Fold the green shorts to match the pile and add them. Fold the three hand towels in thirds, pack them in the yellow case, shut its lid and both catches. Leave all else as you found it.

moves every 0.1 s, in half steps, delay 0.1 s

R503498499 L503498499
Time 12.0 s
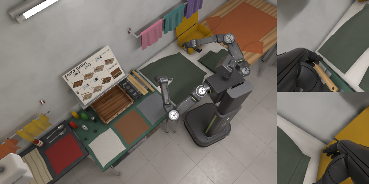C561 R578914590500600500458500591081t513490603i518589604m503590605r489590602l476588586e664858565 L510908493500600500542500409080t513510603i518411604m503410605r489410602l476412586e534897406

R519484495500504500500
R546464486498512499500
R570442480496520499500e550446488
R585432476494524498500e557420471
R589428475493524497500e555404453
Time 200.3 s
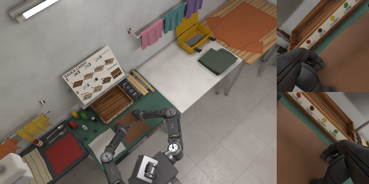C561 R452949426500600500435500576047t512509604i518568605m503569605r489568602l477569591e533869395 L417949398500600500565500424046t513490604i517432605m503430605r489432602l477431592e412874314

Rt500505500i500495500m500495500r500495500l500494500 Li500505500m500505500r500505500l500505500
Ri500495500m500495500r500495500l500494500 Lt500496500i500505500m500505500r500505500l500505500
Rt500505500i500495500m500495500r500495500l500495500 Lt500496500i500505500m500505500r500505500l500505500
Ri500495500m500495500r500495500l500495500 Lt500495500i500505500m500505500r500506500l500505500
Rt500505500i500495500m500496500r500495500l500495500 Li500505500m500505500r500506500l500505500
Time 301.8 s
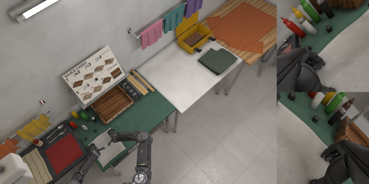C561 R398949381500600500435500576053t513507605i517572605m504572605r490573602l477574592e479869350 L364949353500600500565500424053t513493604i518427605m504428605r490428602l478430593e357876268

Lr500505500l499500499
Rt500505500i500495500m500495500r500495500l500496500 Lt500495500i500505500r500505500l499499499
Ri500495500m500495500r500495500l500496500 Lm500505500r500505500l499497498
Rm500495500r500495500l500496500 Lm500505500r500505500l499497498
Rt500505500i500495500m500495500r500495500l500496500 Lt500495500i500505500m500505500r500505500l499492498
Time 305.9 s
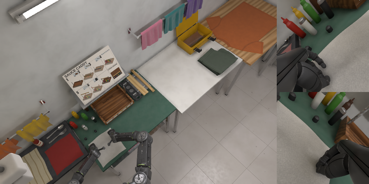C561 R399949381500600500435500576000t512536604i518542605m504540604r490542602l476543592e479869350 L364949353500600501565501424007t513468602i518436605m503461604r490454602l477428593e357876268

Lt500499500r500501500
Lt500498500i500504500r500502500
L501498498i500503500
Rt501511495 Lt500498500i500503500
Rt501504498i500499500m500500501 Lr500502500
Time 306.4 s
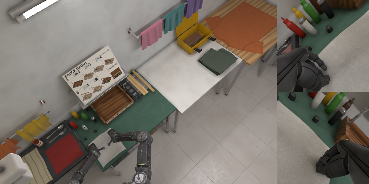C561 R398949381500600500435500576000t512536604i518542605m504540604r490542602l476543592e479869350 L364949353500600501565501424002t514467602i518443604m503461604r490456602l477428593e357876268

Rt500503498i499500500m500500501 Lt500498500i500502500
Ri500499500m500499500
R501498498t501506498i500498499 Li500502500
Rt501511496i500496498m500498498 Lt500498499
Rt502513496i499495498 Lt500498499
Rm500498499
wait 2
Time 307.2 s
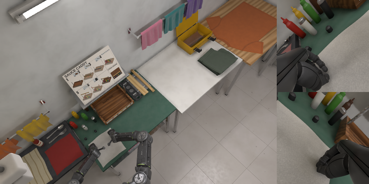C561 R398949381500600500435500576000t512538604i517544605m503541605r490542602l476543592e479869350 L364949353500600501565501424000t514465601i518447604m503461604r490457602l477427592e357876268

hold
Lt499506503i500500501m500497501l500500499
Lt499504503i500502501l500502499
hold
Lt499498501i500504500l500501499
R499498497t502510496 L500500496t500503500i500502500m500492500r500493500l499513500
R498488499t501503498i500500499m500503500r499505501l499505501 L500490496t499510500i500496500m500486500r500491500l499511501
R496476500t500488501i501512501m500512501r499514501l499514501 L498476495t500519499i500488500m500482500r500482500l500503500e491504494
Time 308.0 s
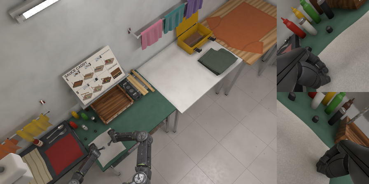C561 R399949381500600500435500576000t512538604i517544605m503541605r490542602l476543592e479869350 L364949353500600501565501424002t513468604i518450605m503457605r490456602l477433592e357876268

R493466502t500477501i501522501m499521501r500522501l500518500 L498464495t500520500i500485500m500486500l501493499e488500493
R491460501t500477501i500519500m500516500r501517499l501517499 L497458492t500511500i500490500m500489500
R479446494506500507500m501513499r501511499 L476446484505500504500t500503500r500493500
R462430487515500512500r500504499l501506499 L453430473513500511500
R450418480519500516500 L432418465519500516500
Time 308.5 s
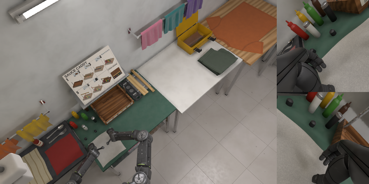C561 R396941381498600502435498576038t512514605i518565605m503563605r490565602l476565592e480865351 L362941352499600502565502424040t513488604i518435605m503435605r490436602l477433591e350873264

R442414477522500520500 L424414459522500520500
R441412476522500520500 L421414460522500520500e428456443
R441412476524500520500e481490503 L421412460522500520500
R442414477522500520500e477488504 L421414460523500518500
R442412477524500520500e471488503 L421414460523500518500
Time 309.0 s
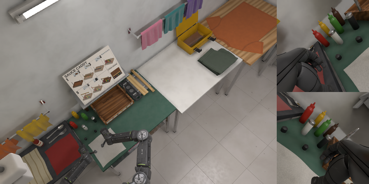C561 R384923378485597518437477574040t512513605i518566605m504565605r489566602l477567592e478863351 L346923345485597518563523426040t513487604i518435605m503434605r490434602l477432591e335864251

R441414476522500520500 L421414460522500520500
R443414475524500520500 L423416461522498520500
R454430475528498522500 L439430465525498523500
R467446476531500525500 L459446469531500525500
R475460475532500528500 L474458473534500529500
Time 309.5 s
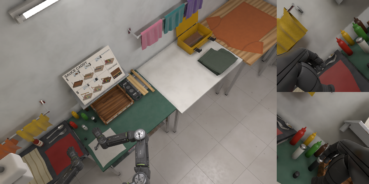C561 R372906374471590534442456568040t512513605i518566605m504565605r489566602l477567592e473863351 L330906338471590534558544432040t513487604i518435605m503434605r490434602l477432591e326859238

R480464475533500530500e488526493 L482464476534500529500e488512465
R482466476535500531500e488526493 L482466476534500529500e492512471
R482468476536500529500 L482468476536500529500e493514474
R482468476536500529500 L482470476536500529500
R482470476534500529500 L481470477534500529500
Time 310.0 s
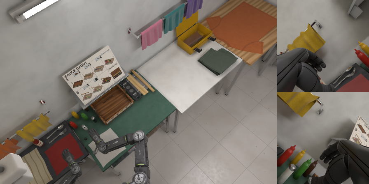C561 R367898369455571554454430554040t512513605i518566605m504565605r489566602l477567592e470868350 L325898333454571553546570446040t513487604i518435605m503434605r490434602l477432591e324862231

R488478482526500521500 L487478484526500521500
R494488489 L493488491515500512500
hold
hold
L503500499
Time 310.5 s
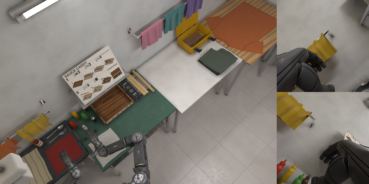C561 R364894367447558562463418544040t512513605i518566605m504565605r489566602l477567592e468871349 L322894331447558562538582456040t513487604i518435605m503434605r490434602l477432591e323864228

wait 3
L503500499
hold
hold
L503498499
hold
hold
R503488497513500511500 L504486495511500511500
R507476494524500520500 L507474492524500520500e507532494
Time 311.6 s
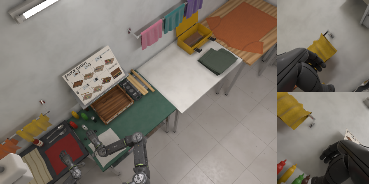C561 R364894367447557563463418544040t512513605i518566605m504565605r489566602l477567592e468872349 L323894331447557562537582457040t513487604i518435605m503434605r490434602l477432591e324864228

R508466490534498529500e505536487 L508466490534500529500e511548489
R509462488537498532500e505544483 L509464488538500530500e514556491
R509464488537500532500e504550478 L509464488537500532500e516554493
R509464488537500532500e500548478 L508464490539500533500e519550497
R508464490537500532500e496546477 L508464490539500533500e520548499
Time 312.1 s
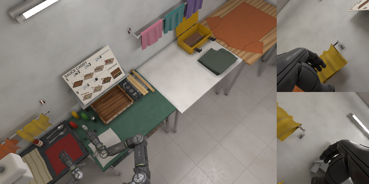C561 R366887366438530572480405523040t512513605i518566605m504565605r489566602l477567592e470880346 L324887330438531572520595477040t513487604i518435605m503434605r490434602l477432591e326874226

R508462490539500533500e492544477 L508464490539500533500e521546502
R507462492539500533500e487540478 L508464490539500533500e521542506
R512464492537500532500e489536478 L513464494537500532500e523542511
R532464500532500528500e510532480 L540464507532500528500e535550525
R556466509526500521500e538528485 L569464521526500521500e551562535
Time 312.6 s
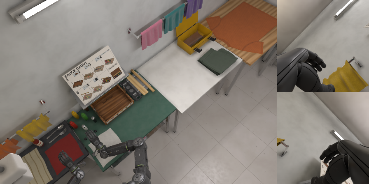C561 R367879365435500576500400500040t512513605i518566605m504565605r489566602l477567592e469886342 L325879329435500576500600500040t513487604i518435605m503434605r490434602l477432591e329881227

R577466518523500518500e557524486 L594464533523500518500e564570545
R584466522521500517500e563520486 L606466538521500517500e574572551
R585466523519500516500e562518484 L607466538519500516500e584568555
R584466522519500516500e560516483 L604466537519500516500e590562555
R582466522519500516500e557514482 L603466539519500516500e594554557
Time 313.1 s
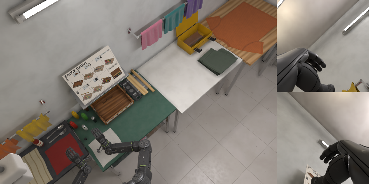C561 R382870369437477574515403482040t512513605i518566605m504565605r489566602l477567592e483892338 L345870336437476574485597518040t513487604i518435605m503434605r490434602l477432591e346897238

R583466520519500516500e553514480 L603466539519500516500e592540560
R584466521519500516500e549512481 L603466539519500516500e592526562
R578468520519500516500e542510480 L598468535517500516500e579508561
R555476513515500512500e526508484 L570476524
L539486511
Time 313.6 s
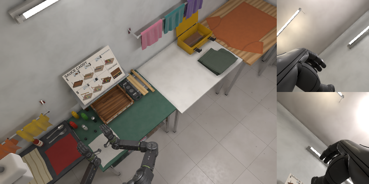C561 R398864373439462570525408471040t512513605i518566605m504565605r489566602l477567592e492893335 L364864344440461570475592530040t513487604i518435605m503434605r490434602l477432591e361903248

R507494498
R500496496
hold
hold
hold
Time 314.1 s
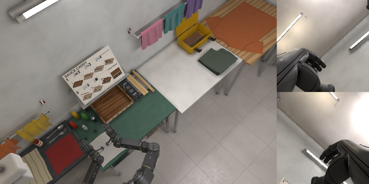C561 R401862374441458569527409468040t512513605i518566605m504565605r489566602l477567592e494894334 L369862346441458569473591532040t513487604i518435605m503434605r490434602l477432591e364902251

hold
L498498495
hold
hold
hold
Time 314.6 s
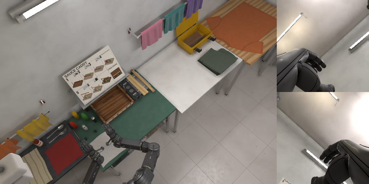C561 R402862374441458569527409468040t512513605i518566605m504565605r489566602l477567592e494894334 L369862346441458569473591532040t513487604i518435605m503434605r490434602l477432591e364902251

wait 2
B500497500
B500494500
B501490500
B501487500
B501483500
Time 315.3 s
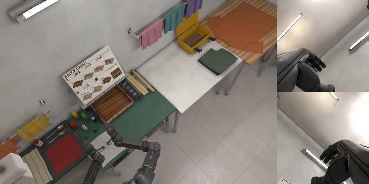C561 R403862376441458569527409468040t512513605i518566605m504565605r489566602l477567592e495894336 L370862347441458569473591532040t513487604i518435605m503434605r490434602l477432591e365902252

B501480500
B501477500
B501474500
B501471500
B501468500
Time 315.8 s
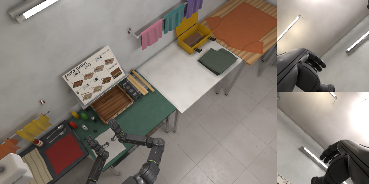C561 R412862384441458569527409468040t512513605i518566605m504565605r489566602l477567592e503894343 L379862355441458569473591532040t513487604i518435605m503434605r490434602l477432591e373902260

B502465500
B502462500
B502459500
B502456500
B502453500
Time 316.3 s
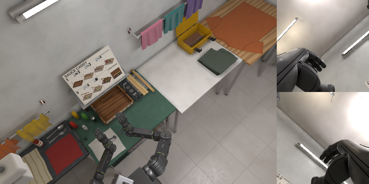C561 R428862399441458569527409468040t512513605i518566605m504565605r489566602l477567592e520894359 L395862371441458569473591532040t513487604i518435605m503434605r490434602l477432591e390902276

B502451500
B502449500
B503447500
B503444500
B503442500
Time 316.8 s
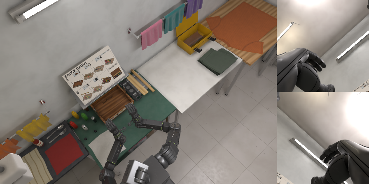C561 R448862418441458569527409468040t512513605i518566605m504565605r489566602l477567592e540894378 L415862389441458569473591532040t513487604i518435605m503434605r490434602l477432591e410902294

B502440500
B503438499
B503436499
B503435500
B503434500
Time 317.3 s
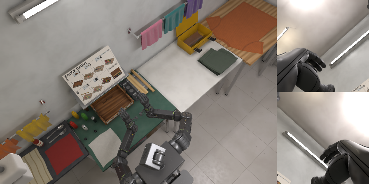C561 R469862438441458569527409468040t512513605i518566605m504565605r489566602l477567592e559894396 L436862410441458569473591532040t513487604i518435605m503434605r490434602l477432591e429902312

B503432500
B503431500
B503430500
B504430500
B504429500
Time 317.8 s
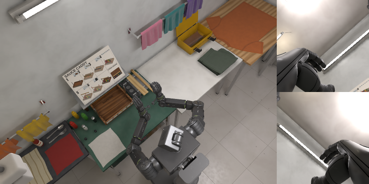C561 R498862465441458569527409468040t512513605i518566605m504565605r489566602l477567592e590894425 L465862437441458569473591532040t513487604i518435605m503434605r490434602l477432591e460902342

B503428500
B503428500
L501498496 B503428500
B504428500
B504428500
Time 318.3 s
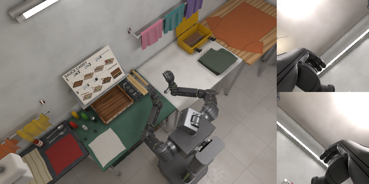C561 R523862489441458569527409468040t512513605i518566605m504565605r489566602l477567592e612894446 L490862460441458569473591532040t513487604i518435605m503434605r490434602l477432591e482902362

B503428500
B503428500
B503429500
B503430500
B503431500
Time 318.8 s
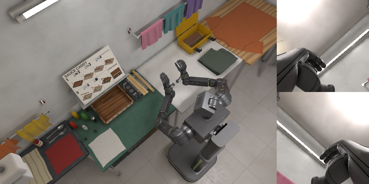C561 R553862517441458569527409468040t512513605i518566605m504565605r489566602l477567592e645894477 L520862489441458569473591532040t513487604i518435605m503434605r490434602l477432591e515902393

B504432500
B503434500
B503435500
B503436500
B503438500
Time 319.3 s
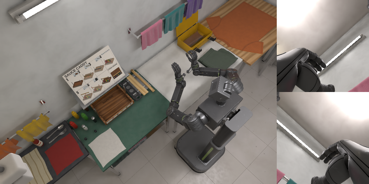C561 R578862541441458569527409468040t512513605i518566605m504565605r489566602l477567592e670894501 L545862512441458569473591532040t513487604i518435605m503434605r490434602l477432591e540902417

B503440500
B503442499
B503443500
B502446500
B502448500
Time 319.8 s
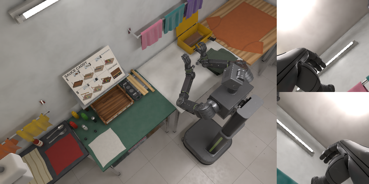C561 R600862562441458569527409468040t512513605i518566605m504565605r489566602l477567592e692894522 L567862533441458569473591531040t513487604i518435605m503434605r490434602l477432591e562902438

B502451500
B502453500
B502456500
B502458500
B502461500
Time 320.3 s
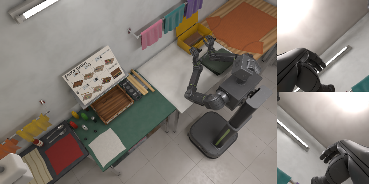C561 R617862577441458569527409468040t512513605i518566605m504565605r489566602l477567592e707894535 L584862548441458569473591532040t513487604i518435605m503434605r490434602l477432591e577902452

B502464500
B502467500
B501470500
B501473500
B501477500
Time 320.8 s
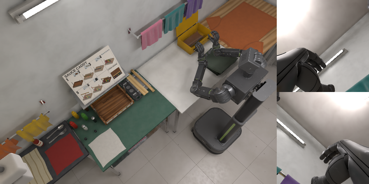C561 R631862590441458569527409468040t512513605i518566605m504565605r489566602l477567592e723894550 L598862561441458569473591532040t513487604i518435605m503434605r490434602l477432591e592902466

B501480500
B501483500
B501486500
B500490500
B500493500
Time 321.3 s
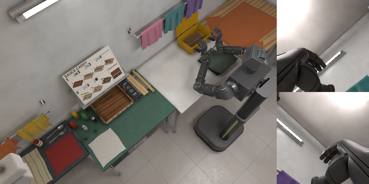C561 R636862595441458569527409468040t512513605i518566605m504565605r489566602l477567592e728894555 L603862567441458569473591532040t513487604i518435605m503434605r490434602l477432591e598902471

hold
B503497500
B510492500
B521484500
B531477500
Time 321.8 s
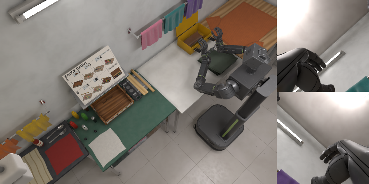C561 R637861600441457569527410467040t512513605i518566605m504565605r489566602l477567592e729894561 L604861571441458569473591532040t513487604i518435605m503434605r490434602l477432591e599902478

B540471500
B546465501
B550462501
B552460501
L502496494502500501500 B552461500
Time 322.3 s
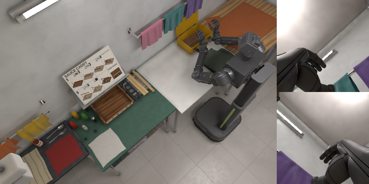C561 R635862628441458569527409468040t512513605i518566605m504565605r489566602l477567592e727894584 L602862599441458569473591531040t513487604i518435605m503434605r490434602l477432591e598902501

B550462500
B545466500
B538471501
B529478501
B519486500
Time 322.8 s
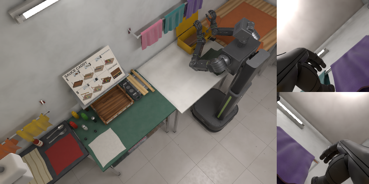C561 R633863659441458569527409468040t512513605i518566605m504565605r489566602l477567592e725894618 L600862631441458569472591532040t513487604i518435605m503434605r490434602l477432591e595902534

L500496489 B509494500
hold
hold
hold
hold
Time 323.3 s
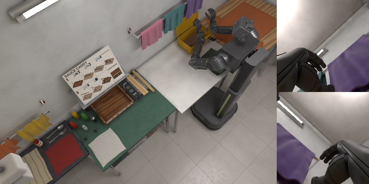C561 R633862660441458568527409468040t512513605i518566605m504565605r489566602l477567592e725894621 L599862631441458568472591532040t513487604i518435605m503434605r490434602l477432591e595902537

hold
hold
hold
hold
hold
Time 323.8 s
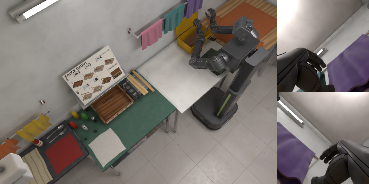C561 R633862661441458569527409468040t512513605i518566605m504565605r489566602l477567592e725894621 L600862632441458568472591532040t513487604i518435605m503434605r490434602l477432591e595902537

hold
R490498504502500501500e484510496 L491498507502500501500e508498507
R480496512503500503500e468518494 L481496514503500503500e512496513
R472496517505500504500e457518496 L474496522505500504500e511488522
R470494521505500504500 L469496524e505482526
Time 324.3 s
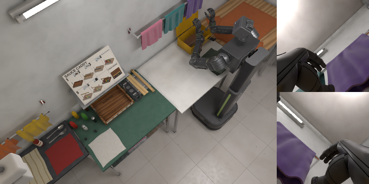C561 R630862663441456568529410467040t512513605i518566605m504565605r489566602l477567592e721896621 L597862635441456568471590533040t513487604i518435605m503434605r490434602l477432591e596901539

R470494521 L471496525505500504500
R471494519503500503500 L471496525
R471494519503500503500 L473496526505502504500e493460534
R471496519505500504500 L471496525e490456537
R471496519505500504500 L471494525505500504500
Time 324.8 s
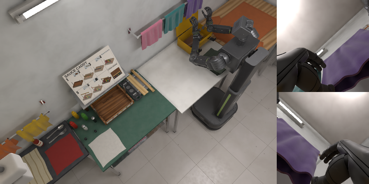C561 R625861667442453567531412464040t512513605i518566605m504565605r489566602l477567592e714896622 L592861640443452567469588536040t513487604i518435605m503434605r490434602l477432591e596897544

R471496519505500504500 L471496523503500503500
R480496512 L481496516
hold
hold
hold
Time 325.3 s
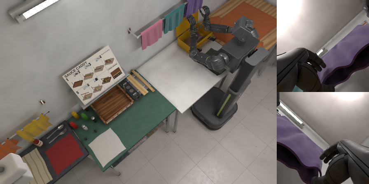C561 R620861671443450565533414462040t512513605i518566605m504565605r489566602l477567592e706896623 L587861644444450566468587538040t513487604i518435605m503434605r490434602l477432591e596890550

hold
R499498497
hold
hold
R498496495
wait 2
R499498497
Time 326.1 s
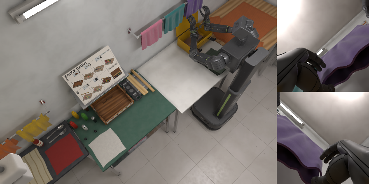C561 R620861670443450566533413462040t512513605i518566605m504565605r489566602l477567592e706896623 L588861644444450566468587538040t513487604i518435605m503434605r490434602l477432591e596891550

hold
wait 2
R500492496 L500492496
R500486496 L500486496
R501482496 L500482496
R501480496 L500480496e491488505
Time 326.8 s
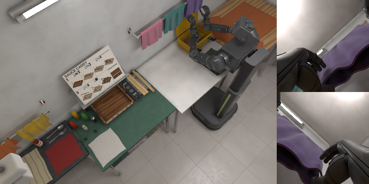C561 R620860671443450566533413462040t512513605i518566605m504565605r489566602l477567592e706895623 L588860644444450566468587538040t513487604i518435605m503434605r490434602l477432591e596890550

R501480496 L500480496e489486506
R500480496 L500480496e487484506
R499482497 L500480496e487486506
R500482496 L500482496e490488504
L500486496
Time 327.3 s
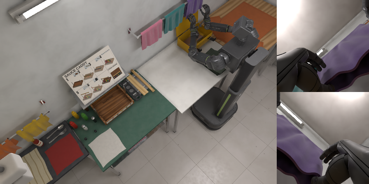C561 R620856671443450566533413462040t512513605i518566605m504565605r489566602l477567592e707894624 L587856644444450566468587538040t513487604i518435605m503434605r490434602l477432591e593888550

R501492496
hold
hold
hold
hold
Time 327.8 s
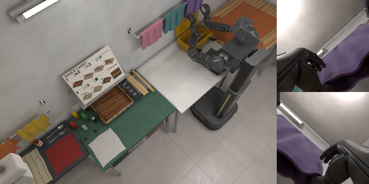C561 R620855671443450566533413462040t512513605i518566605m504565605r489566602l477567592e707894624 L587855644444450566468587538040t513487604i518435605m503434605r490434602l477432591e592887550

hold
hold
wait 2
Rt501506500i500495500m500496500r500495500l500494500 Lt500495500i500505500m500505500r500505500l500506500
hold
Rt500506500i500495500m500496500r500495500l500495500 Lt500495500i500505500m500505500r500505500l500506500
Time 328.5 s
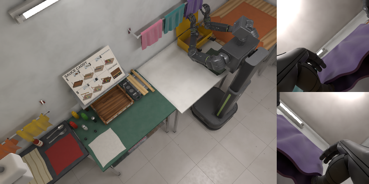C561 R620855671443450566533413462033t513517605i518562605m504563605r489562602l477563592e707894624 L587855644444450566468587538033t513484604i518438605m503438605r490438602l477437591e592887550

Rt500505500i500495500m500496500r500495500l500495500 Lt500496500i500506500m500505500r500505500l500505500
Rt500504500i500495500m500496500r500495500l500495500 Li500505500m500505500r500505500l500505500
Rt500504500i500495500m500496500r500495500l500495500 Lt500497500i500506500m500505500r500505500l500505500
Rt500505500i500495500m500496500r500495500l500495500 Lt500497500i500506500m500505500r500505500l500505500
Ri500495500m500496500r500495500l500495500 Lt500496500i500506500m500505500r500505500l500505500
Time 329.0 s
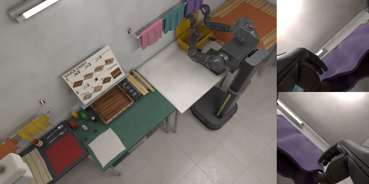C561 R620855671443450566533413462020t513523605i518555605m504557605r489555602l476555592e707894624 L587855644444450566468587538020t513479604i518447606m503445605r490445602l477445592e592887550

Rt500504500i500495500m500496500r500495500l500495500 Lt500496500i500506500m500505500r500505500l500505500
Rt500505500i500495500m500496500r500495500l500495500 Lt500496500i500506500m500505500r500506500l500505500
Rt500505500i500495500m500496500r500495500l501495500 Lt500496500i500506500m500505500r500506500l500505500
Rt500505500i500494500m500496500r500495500l501495500 Lt500496500i500506499m500505500r500506500l500505500
Rt500505500i500494500m500496500r500495500l500495500 Lt500496500i500507499m500505500r500506500l500505500
